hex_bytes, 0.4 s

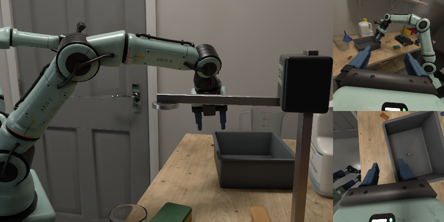R 128 239 908, 15 85 51, 98 -7 -16, 56. L -255 49 1158, 66 19 -73, -75 3 -66, 94. Camera 401, 0 21 98, 100 1 0

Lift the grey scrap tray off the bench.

80487D9408B68857B7675800800800800800800000
